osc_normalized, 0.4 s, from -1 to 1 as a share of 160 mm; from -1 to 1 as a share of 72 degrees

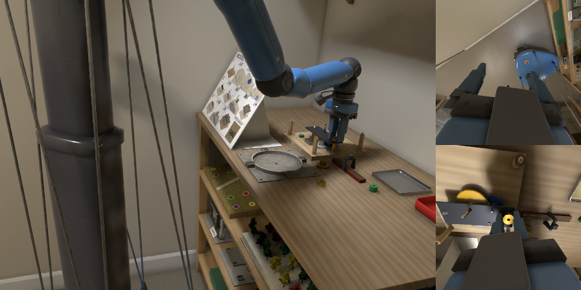R 529 -469 930, 0 0 -100, -56 -83 0, 24. L 338 416 974, 0 0 -100, 0 -100 0, 94. Base. Camera -678 -551 1367, 85 36 -39, 40 -92 4

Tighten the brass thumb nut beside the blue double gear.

[0.000, -0.001, -0.007, -0.002, -0.001, -0.649, 1.00, 0.000, 0.000, 0.000, 0.000, 0.000, 0.000, -1.00, 0.000, 0.000, 0.000]
